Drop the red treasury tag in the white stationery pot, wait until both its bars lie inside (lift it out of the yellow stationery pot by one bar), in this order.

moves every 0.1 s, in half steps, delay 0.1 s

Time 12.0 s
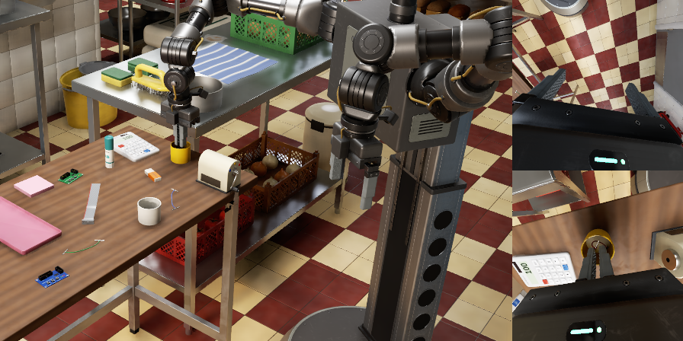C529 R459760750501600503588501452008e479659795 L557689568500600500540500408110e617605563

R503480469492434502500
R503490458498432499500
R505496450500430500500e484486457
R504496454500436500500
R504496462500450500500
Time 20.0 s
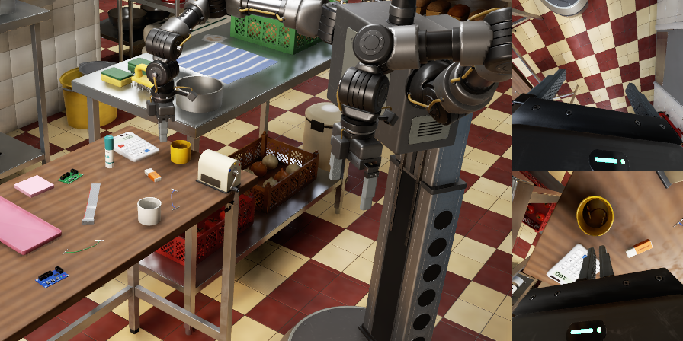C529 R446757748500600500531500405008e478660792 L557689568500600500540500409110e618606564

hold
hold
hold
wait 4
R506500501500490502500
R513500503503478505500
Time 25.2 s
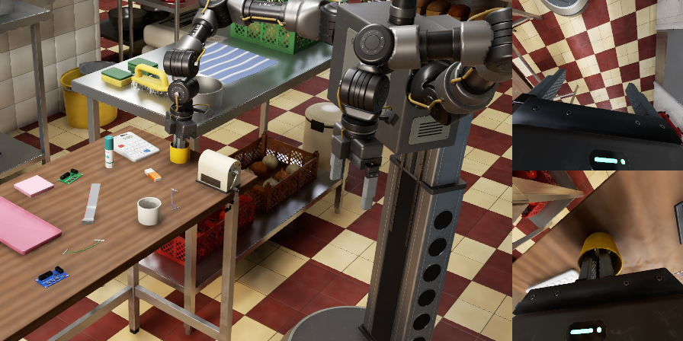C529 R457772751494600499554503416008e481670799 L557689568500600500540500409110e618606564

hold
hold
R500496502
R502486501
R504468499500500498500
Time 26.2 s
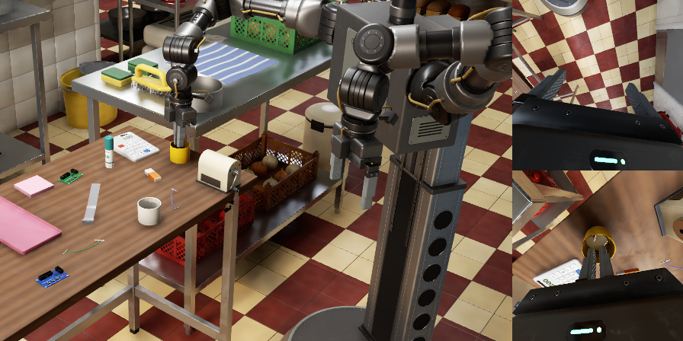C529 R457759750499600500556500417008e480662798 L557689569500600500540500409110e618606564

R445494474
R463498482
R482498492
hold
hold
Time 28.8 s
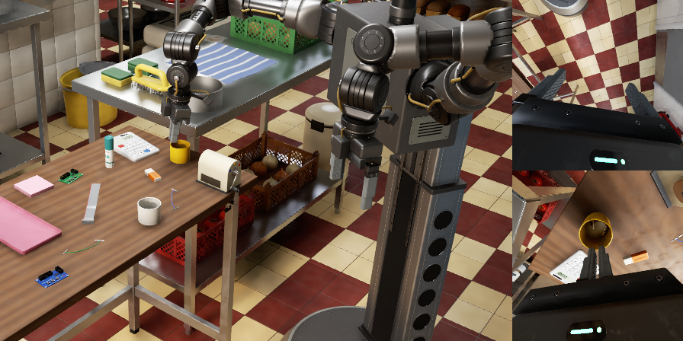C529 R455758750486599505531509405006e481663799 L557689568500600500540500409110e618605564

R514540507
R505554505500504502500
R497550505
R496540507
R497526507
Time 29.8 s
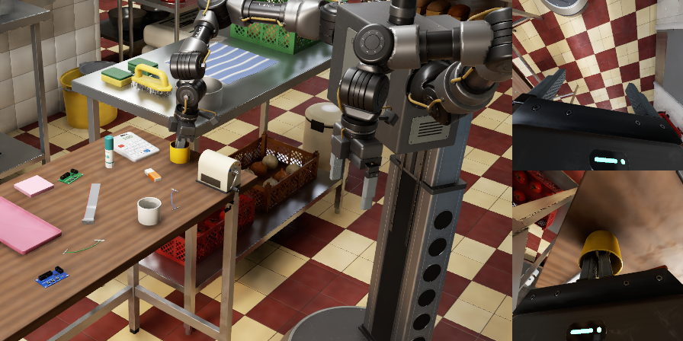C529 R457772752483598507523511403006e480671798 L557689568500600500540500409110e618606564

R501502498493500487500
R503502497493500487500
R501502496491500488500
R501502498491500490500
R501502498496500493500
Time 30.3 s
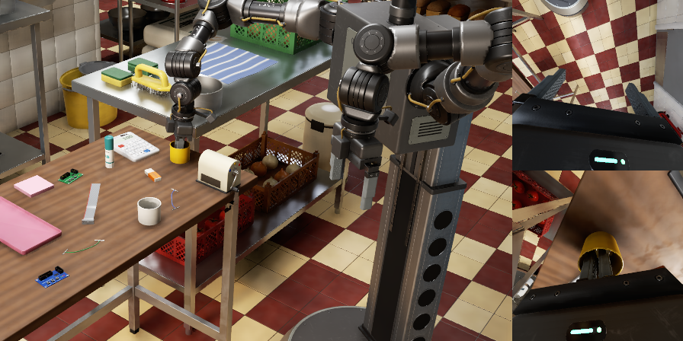C529 R457773751493600500524502403006e481671800 L557689568500600500540500409110e618606564

R502504500499500496500
hold
hold
hold
hold
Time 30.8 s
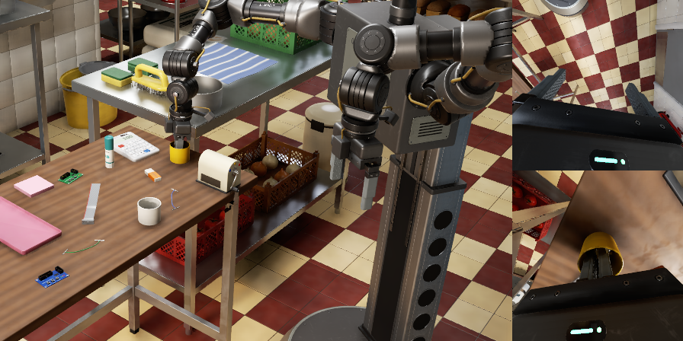C529 R457773751495600499524500403006e481671800 L557689568500600500540500409110e618606564

hold
R500504500500500500497
hold
hold
hold
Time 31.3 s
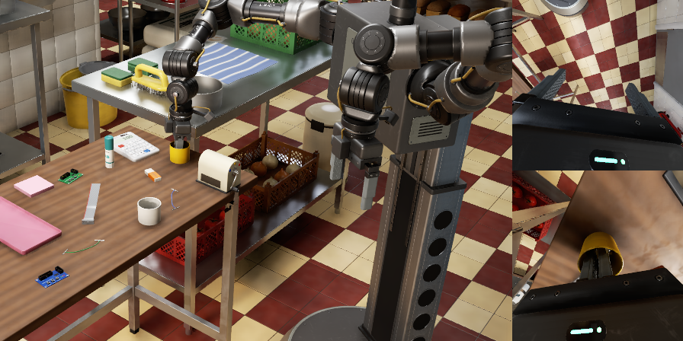C529 R457773751495600499524500403002e481671799 L557689568500600500540500409110e618606564

R500502502
R500494500
R500484500
R499464496
R501444494e499464502
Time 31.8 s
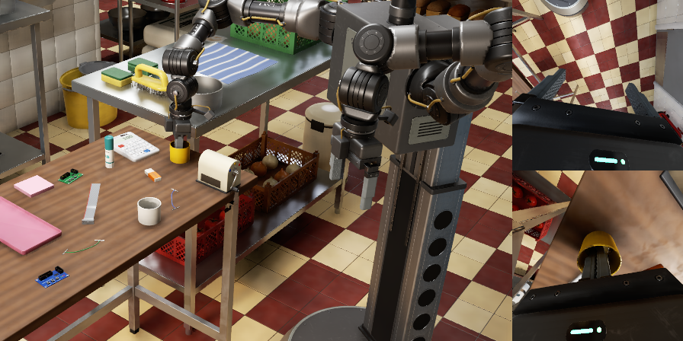C529 R457770751495600499524500403001e481670800 L557689569500600500540500409110e618606564

R500422492
R501408496501500498500
R499402496501500496500
R499402496501500494500e504440499
R499404496501500494500e504426493
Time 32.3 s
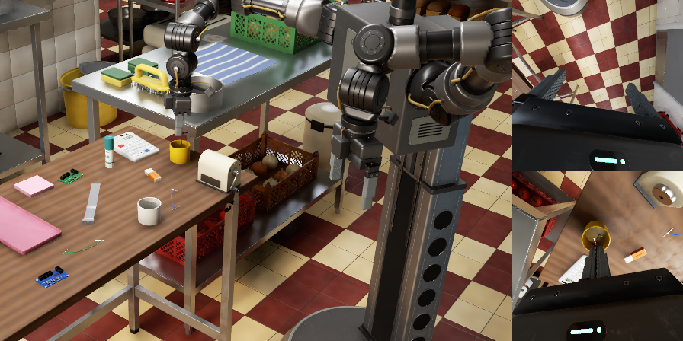C529 R457748750497600499524500403001e482657802 L557689568500600500540500409110e618606564

R499408496503500495500e505418487
R499424496503500495500e506436488
R499448496e505460495
R500474500
hold
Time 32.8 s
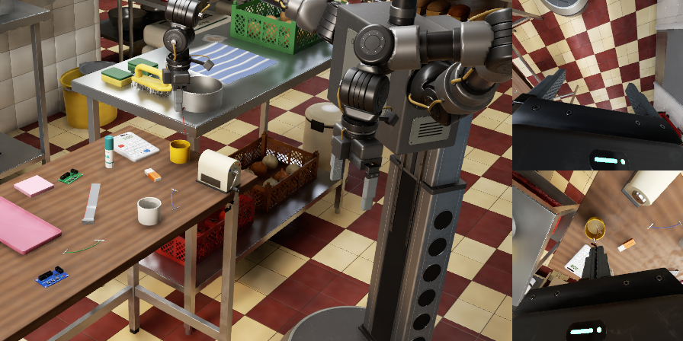C529 R457732749500600500524500403001e484644800 L557689568500600500540500409110e618606564

hold
hold
hold
hold
hold
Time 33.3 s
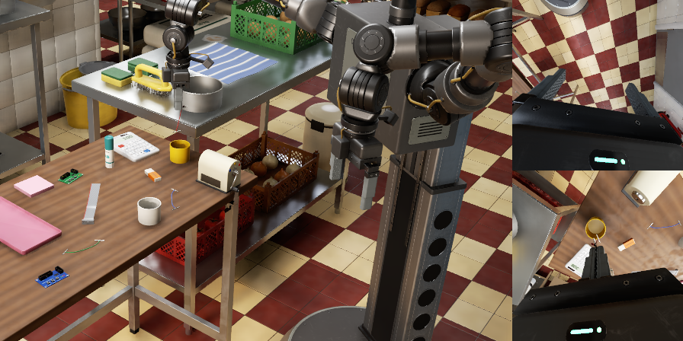C529 R457732749500600500524500403001e484644800 L557689568500600500540500409110e618606564

R500500500
hold
hold
hold
hold
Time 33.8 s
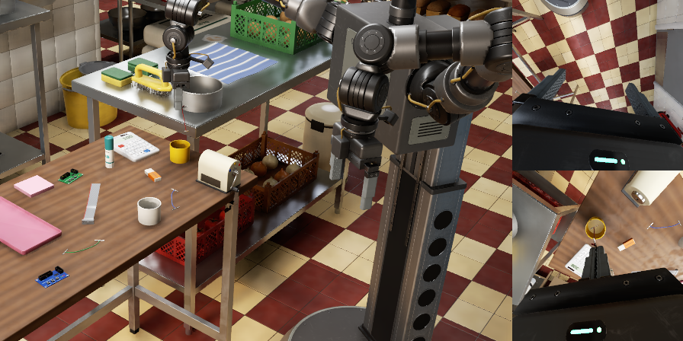C529 R457732749500600500524500403001e484644800 L557689568500600500540500409110e618606564

hold
hold
hold
hold
hold
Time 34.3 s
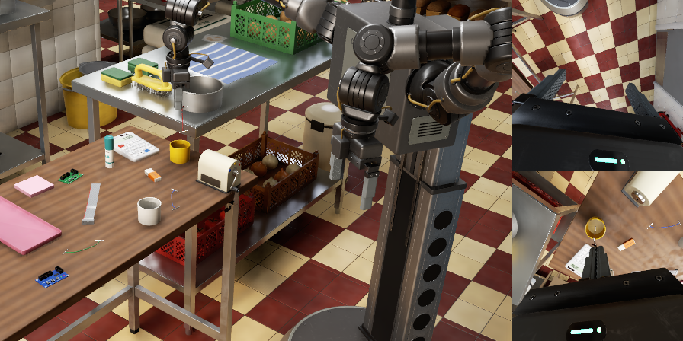C529 R457732749500600500524500403001e484644800 L557689568500600500540500409110e618606564

hold
hold
hold
hold
hold
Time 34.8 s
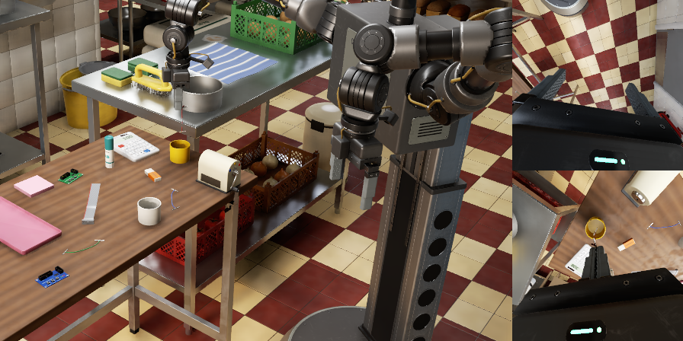C529 R457732749500600500524500403001e484644800 L557689568500600500540500409110e618606564

hold
hold
hold
hold
hold
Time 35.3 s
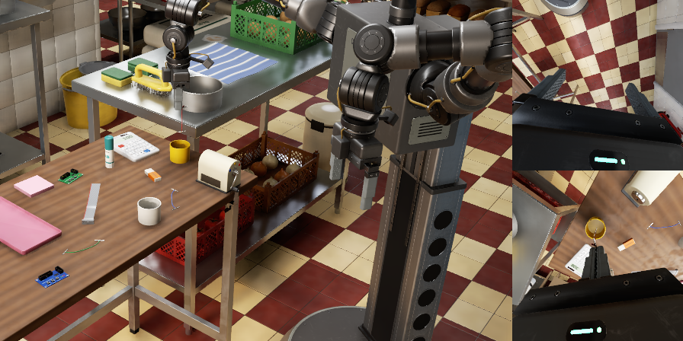C529 R457732749500600500524500403001e484644800 L557689568500600500540500409110e618606564

hold
R500500492500498500500
R498500482
R496500464500496500500
R492500448500492500500
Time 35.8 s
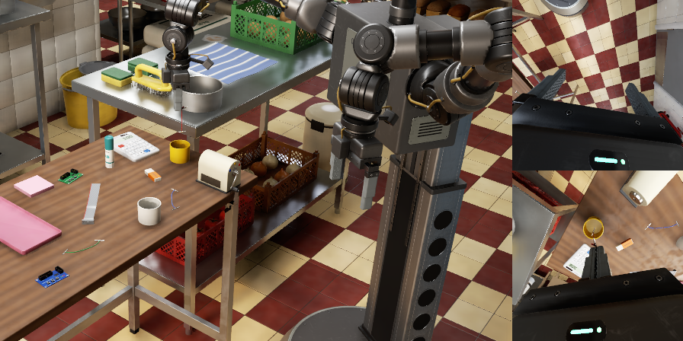C529 R457732746500600500525500403001e482644797 L557689569500600500540500409110e618606564

R490500429500488500500
R488500414500488500500
R488500402500486500500
R487500398500486500500e476494405
R486500396500484500500e481492400
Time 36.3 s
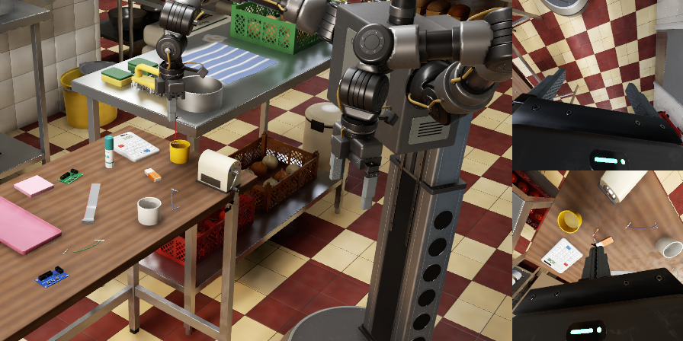C529 R454732725500600500536500407001e476643777 L557689568500600500540500409110e618606564

R487498398500484500500e487492398
R487500398500484500500
R487500398498486500500
R484500397498486500500
R485500399498486500500
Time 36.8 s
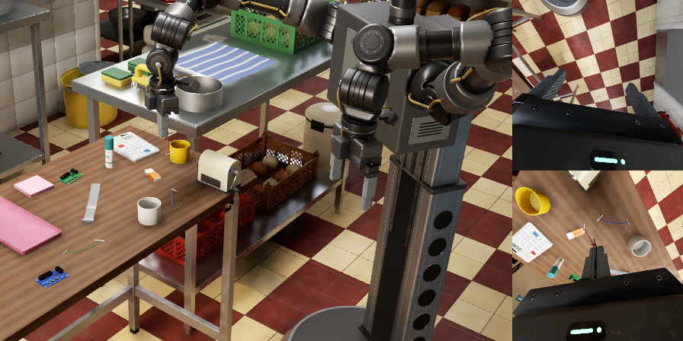C529 R450732699501600500548500412001e474643752 L557689568500600500540500409110e618606564

R486500396500484502500
R487500398500484502500
R487500400500486502500e529506385
R487500407500486500500
R489500418498488500500
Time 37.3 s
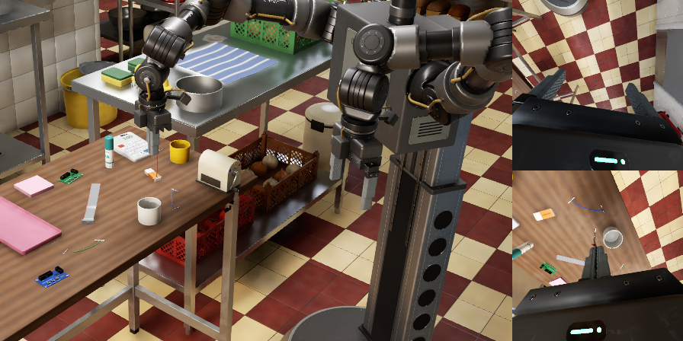C529 R447732674501600501559500419001e480645723 L557689568500600500540500409110e618605564

R491500434498490500500
R494500456
R496498474500496502500
R497500488
hold
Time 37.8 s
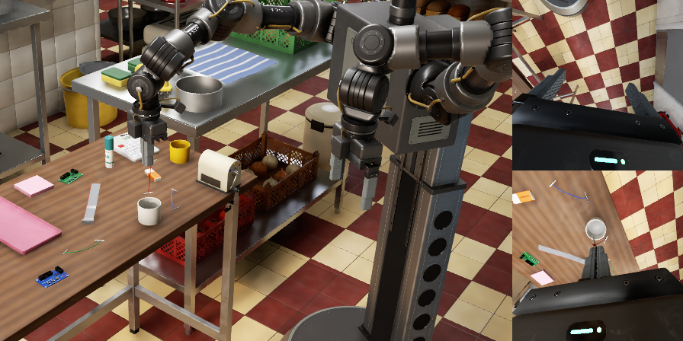C529 R445732664500600500563500422001e486649710 L557689568500600500540500409110e618605564

hold
hold
hold
hold
hold
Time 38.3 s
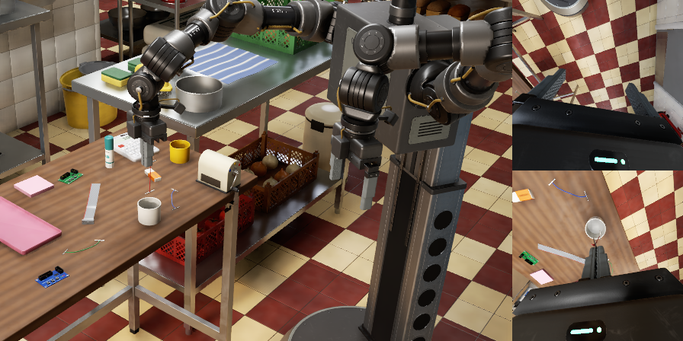C529 R445732664500600500563500422001e486649710 L557689568500600500540500409110e618605564

hold
hold
hold
hold
hold
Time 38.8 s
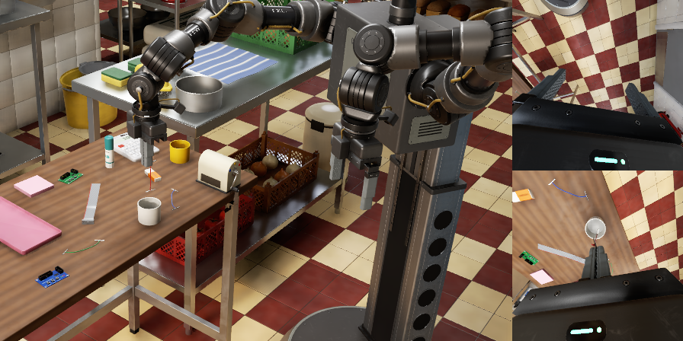C529 R445732664500600500563500422001e486649710 L557689568500600500540500409110e618605564

hold
hold
hold
hold
hold
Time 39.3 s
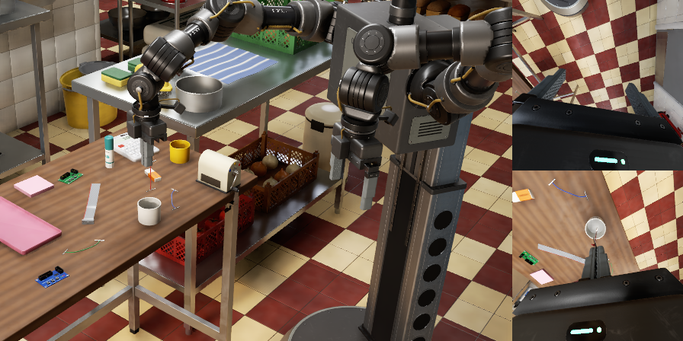C529 R445732664500600500563500422001e486649710 L557689568500600500540500409110e618605564

R496512501
R492526502
R492548502
R494562501
R496574501
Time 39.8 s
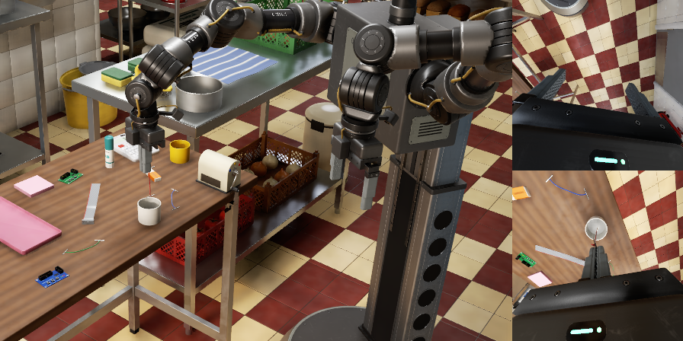C529 R444740664500600500563500422001e486655708 L557689568500600500540500409110e618605564

R499572502498500500500
R503568503
R505558505
R507554504
R508552506
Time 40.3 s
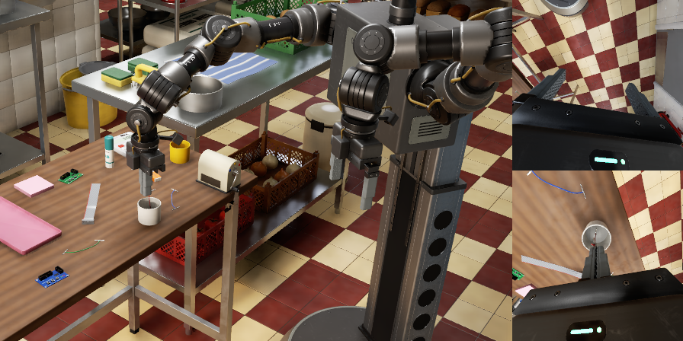C529 R445756665500600500563500422001e485666708 L557689568500600500540500409110e618605564

R505548505
R502544501
R502538500e506524492
R500530500e504518493
R500516500
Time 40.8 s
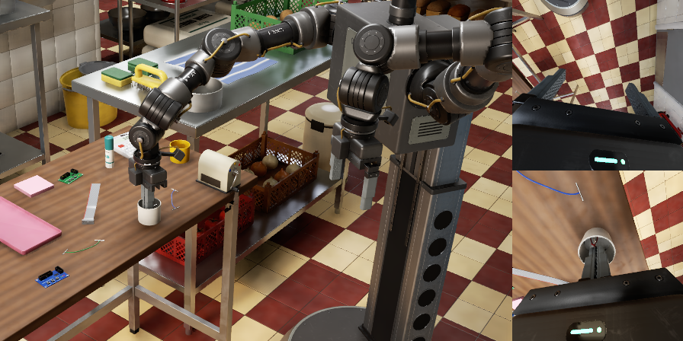C529 R445766665500600500563500422001e486673707 L557689568500600500540500409110e618606564

R500506500
hold
hold
R500500502500500500510
hold
hold
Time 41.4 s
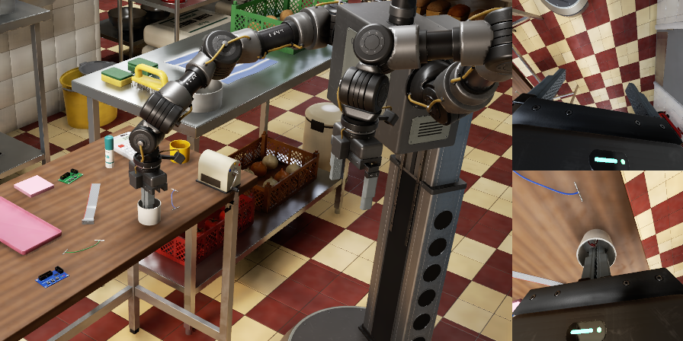C529 R446767665500600500563500422010e486673708 L557689568500600500540500409110e618606564

hold
hold
hold
hold
hold
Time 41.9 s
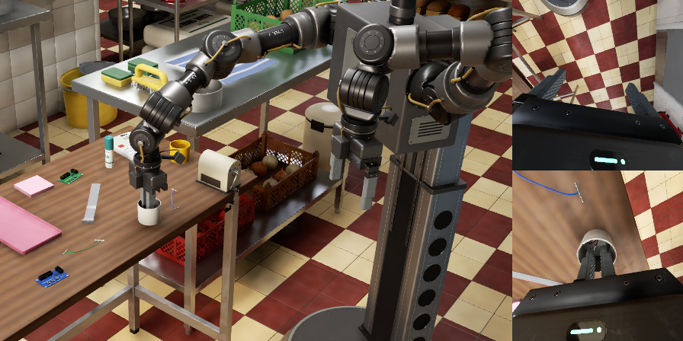C529 R446767665500600500563500422011e486673708 L557689568500600500540500409110e618606564

hold
hold
hold
R500490500
R498476499
R498456499
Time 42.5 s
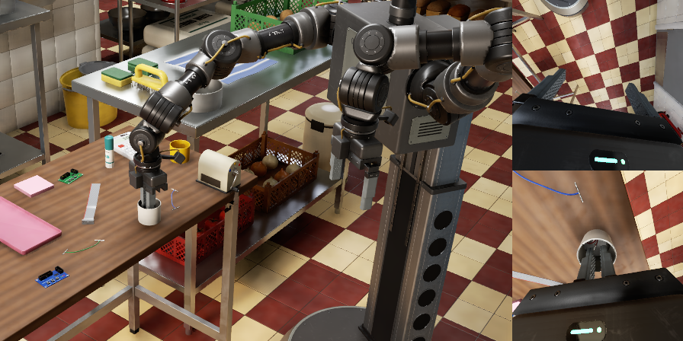C529 R445766665500600500563500422011e486672708 L557689568500600500540500409110e618606564

R500442498502500500528
R495426497
R495418495
R492414494
R492422494
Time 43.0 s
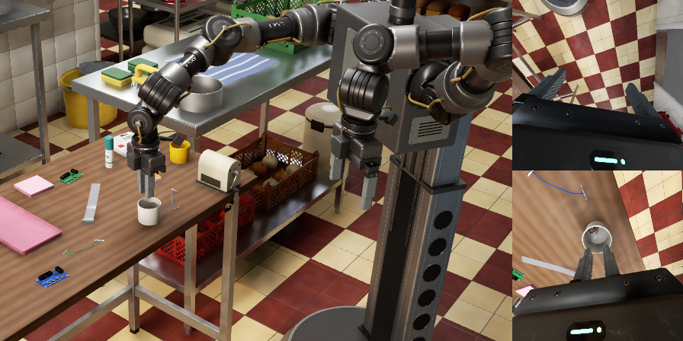C529 R444750664500600500563500422034e485660708 L557689568500600500540500409110e618606564

R492442494
R495464497
R498484499
R500494500
hold
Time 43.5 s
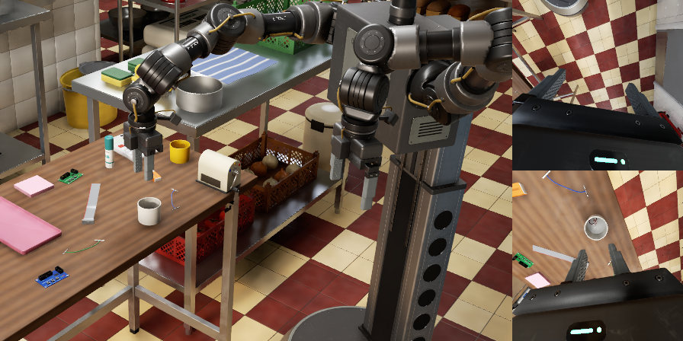C529 R443739663500600501563500422039e487656706 L557689568500600500540500409110e618606564

hold
hold
hold
hold
hold
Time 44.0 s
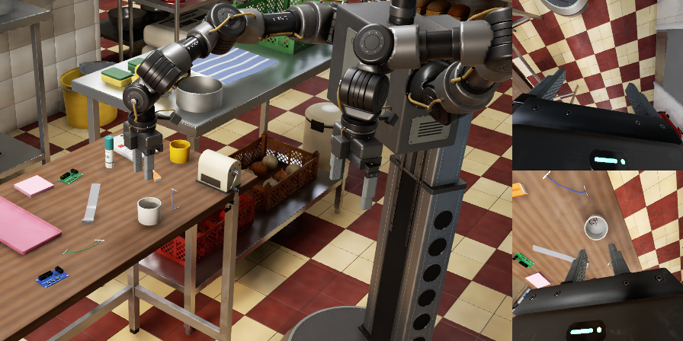C529 R443739663500600501563500422039e487656706 L557689568500600500540500409110e618606564

hold
hold
hold
hold
hold
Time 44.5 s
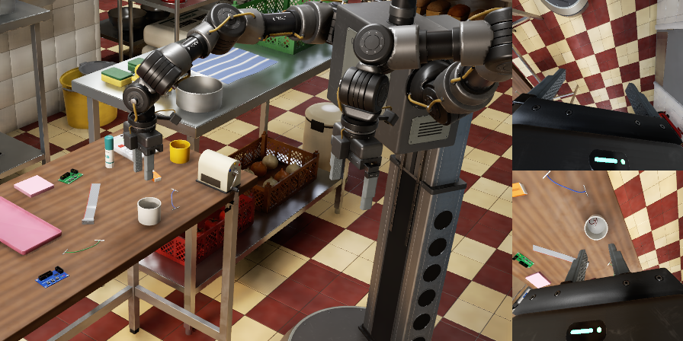C529 R443739663500600501563500422039e487656706 L557689568500600500540500409110e618606564

hold
hold
hold
hold
hold
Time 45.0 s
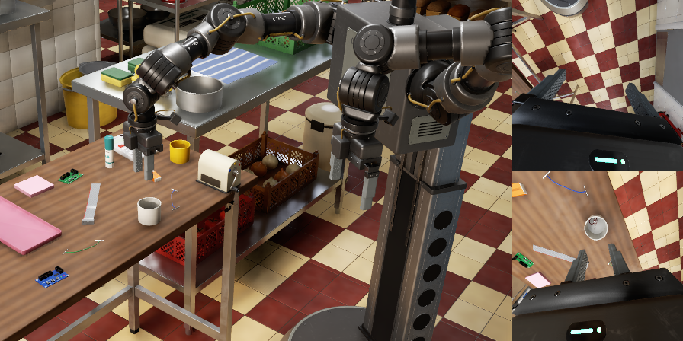C529 R443739663500600501563500422039e487656706 L557689568500600500540500409110e618606564

hold
hold
hold
hold
hold
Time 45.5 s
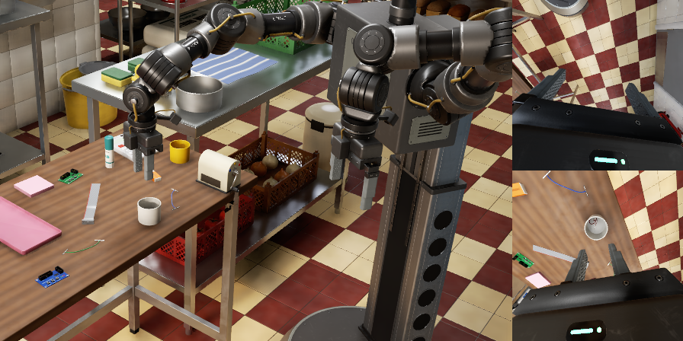C529 R443739663500600501563500422039e487656706 L557689568500600500540500409110e618606564

done
